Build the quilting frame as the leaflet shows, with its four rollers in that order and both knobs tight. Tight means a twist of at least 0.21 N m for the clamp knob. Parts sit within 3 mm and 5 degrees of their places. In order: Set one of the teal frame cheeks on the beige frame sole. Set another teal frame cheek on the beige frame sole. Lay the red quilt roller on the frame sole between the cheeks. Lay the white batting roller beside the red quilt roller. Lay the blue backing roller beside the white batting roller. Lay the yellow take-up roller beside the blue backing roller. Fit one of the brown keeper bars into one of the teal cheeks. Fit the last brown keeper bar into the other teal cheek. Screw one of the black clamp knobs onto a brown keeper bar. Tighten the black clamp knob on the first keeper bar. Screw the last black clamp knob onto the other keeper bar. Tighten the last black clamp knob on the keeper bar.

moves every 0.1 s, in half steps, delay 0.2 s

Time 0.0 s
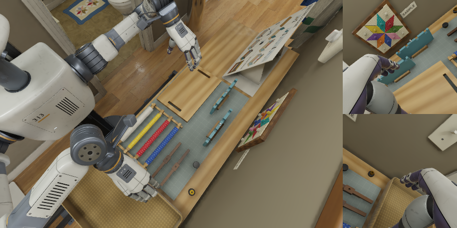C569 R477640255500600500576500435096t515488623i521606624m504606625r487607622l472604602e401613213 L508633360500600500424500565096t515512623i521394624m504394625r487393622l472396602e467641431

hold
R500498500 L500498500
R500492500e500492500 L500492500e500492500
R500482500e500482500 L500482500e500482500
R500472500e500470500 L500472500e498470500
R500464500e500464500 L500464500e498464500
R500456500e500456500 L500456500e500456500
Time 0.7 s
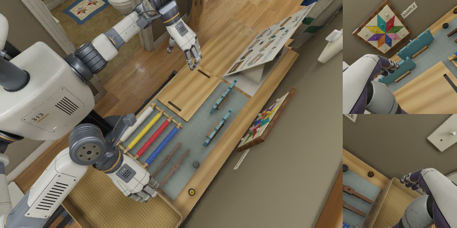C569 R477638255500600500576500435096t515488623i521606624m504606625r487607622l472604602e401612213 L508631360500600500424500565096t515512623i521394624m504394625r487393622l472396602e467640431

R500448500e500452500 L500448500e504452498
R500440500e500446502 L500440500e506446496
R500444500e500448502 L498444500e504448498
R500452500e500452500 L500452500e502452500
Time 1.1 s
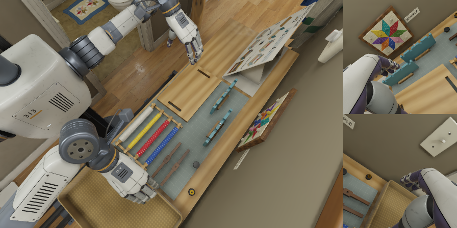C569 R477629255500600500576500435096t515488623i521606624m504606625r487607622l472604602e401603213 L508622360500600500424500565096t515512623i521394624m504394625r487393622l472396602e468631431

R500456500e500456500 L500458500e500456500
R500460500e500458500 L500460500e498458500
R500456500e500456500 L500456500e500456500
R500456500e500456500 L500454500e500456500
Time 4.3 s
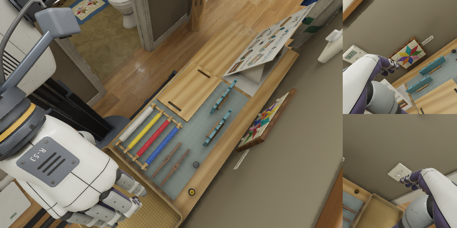C569 R477571255500600500576500435096t515488623i521606624m504606625r487607622l472604602e401544213 L508564360500600500424500565096t515512623i521394624m504394625r487393622l472396602e467572431

R500500500 B500511522
B500521540
B500529554
B501532562
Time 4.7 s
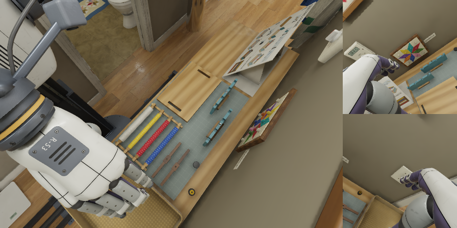C569 R483571262501600501580500440096t515488623i521606624m504606625r487607622l472604602e411544218 L507563369501600501420500561096t515512623i521394624m504394625r487393622l472396602e464572440

B502531561
B503526552
B503517534
B502507515
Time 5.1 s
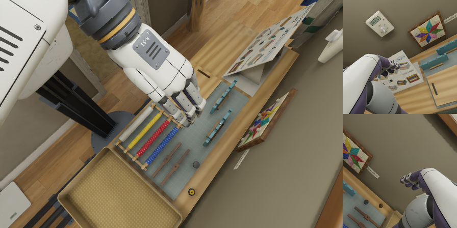C569 R501571293500600500588500453096t515488623i521606624m504606625r487607622l472604602e432544232 L509564402500600499412500548096t515512623i521394624m504394625r487393622l472396602e455572459

hold
hold
hold
hold
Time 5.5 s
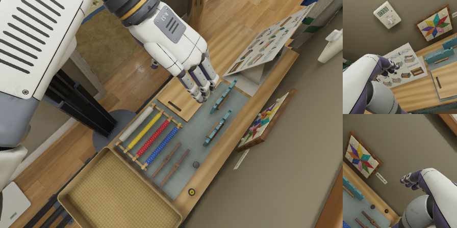C569 R504571298500600500590500456096t515488623i521606624m504606625r487607622l472604602e442544239 L507564408500600500410500544096t515512623i521394624m504394625r487393622l472396602e450572467

hold
hold
hold
hold
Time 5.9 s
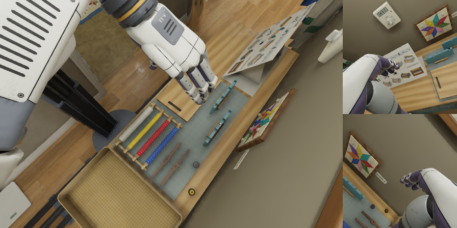C569 R504570299500600500590500456096t515488623i521606624m504606625r487607622l472604602e442544239 L507564408500600500410500544096t515512623i521394624m504394625r487393622l472396602e450572467

hold
hold
hold
Li501500500r500508501l500501501
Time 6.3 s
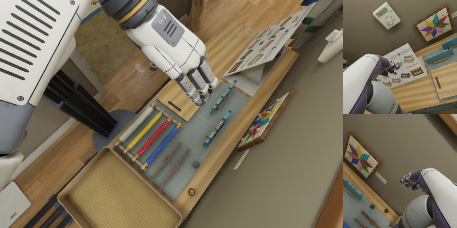C569 R504571298500600500590500456096t515488623i521606624m504606625r487607622l472604602e442544239 L507564407500600500410500544096t515512623i521394624m504394625r487393622l472396602e450572467

Li502500500m501500500r500538496l502520507
Li502500500m502500500r502563471l505552498
Lr502553450l507562471
Lr502526452l505540452
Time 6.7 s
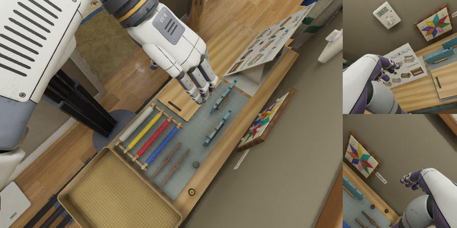C569 R504571298500600500590500456096t515488623i521606624m504606625r487607622l472604602e442544239 L507564408500600500410500544096t515512623i523395624m505394625r487435615l474421609e450572467

Lr501504474l502513464
Ll500500483
Lr500499497
R492500490 Lt500489501i500515501m500512500r500500498l500499497
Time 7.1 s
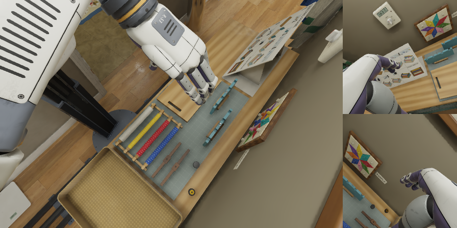C569 R504570298500600500590500456096t515488623i521606624m504606625r487607622l472604602e442544239 L507564408500600500410500544096t515512623i523394624m506394625r490460568l478462564e450572467

R480500474e476482474 L500498500t500488501
R463500457e457478455 Lt500486501i501512500m500512500
R451498445 L498496498t500488500i501511500m500512500
R443500437 Lt500488500i500512500m500512500l501500500
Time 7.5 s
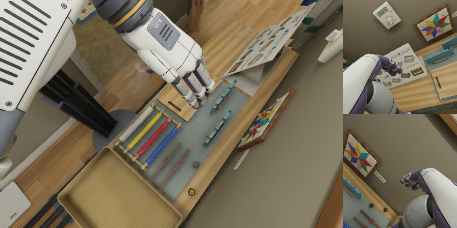C569 R502571295500600500590500456096t515488623i521606624m504606625r487607622l472604602e440543237 L508564408500600500410500544080t515502624i523409625m506405625r490460566l478461560e450572467

R443498433 Lt500488500i500512500m500512500
R443500433 Lt500489500i500512500m500512500
R443500433 Lt500490500i500505500m500512500
R443500433 Lt500491500i500505500m501505500
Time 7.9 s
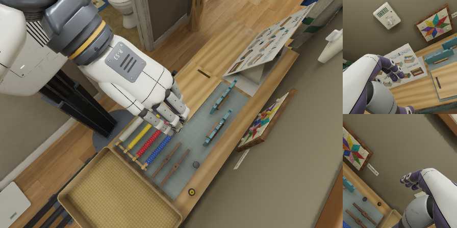C569 R491570283501600500590499456096t515488623i521606624m504606625r487607622l472604602e429542225 L507563408500600500410500544052t515487624i524422625m506419625r490460566l479461560e451572467

R443500433 Lt500498500i500503500m501504500
R443500435 Lt500497500m500502500
R443500435 Lt500496499i500503499m500504499l500500499
R443500433 Lt500498500i500501500m500501500l500501500
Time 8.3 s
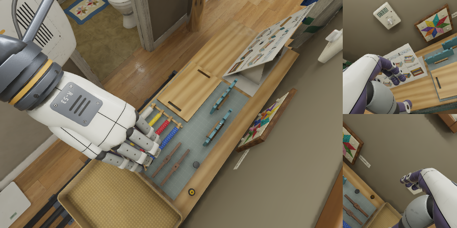C569 R479570269501600500590499456096t515488623i521606624m504606625r487607622l472604602e414545213 L507563408500600500410500544036t515479625i524429626m507428625r490460566l479461560e451572467

R445500433 Ll500501500
R443498435 Li500499500l501500500
R443500435 Ll500499500
R449500441
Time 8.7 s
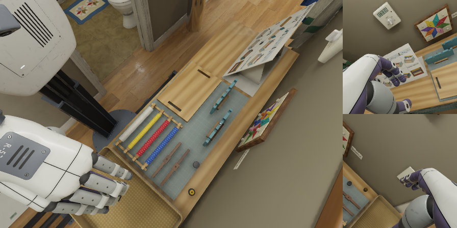C569 R467570255501600500590500456096t515488623i521606624m504606625r487607622l472604602e397549205 L507563408500600500410500544032t515477624i524430625m507430625r490460566l479462560e451572467

R459500451
R474500468
R488500486
hold
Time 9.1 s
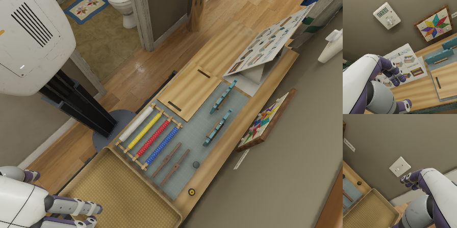C569 R458570244501600500590500456096t515488623i521606624m504606625r487607622l472604602e381553201 L507563408500600500410500544032t515477624i524430625m507430625r490460566l478461560e451572467

hold
hold
hold
L500502502
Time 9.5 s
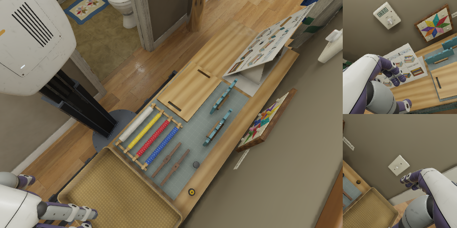C569 R457570244500600500590500456096t515488623i521606624m504606625r487607622l472604602e378554201 L507563408500600500410500544032t515477625i524430625m507430625r490460566l478461560e451572467

L506504510498498500500
L514510520496494500500
L520516532496490500500e490520500
L527524544496488500500e490532498
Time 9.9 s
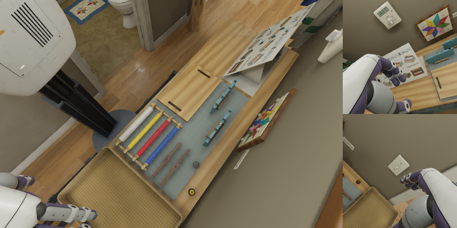C569 R457570243500600500590500456096t515488623i521606624m504606625r487607622l472604602e378554201 L509564410500600499409501542032t515477625i524430625m507430625r490460566l478461560e450573467

L533532552494486500500e486542498
L537544557492484500500e482550496
L541558561490484502500e482558492
L545572561490484502500e486566486
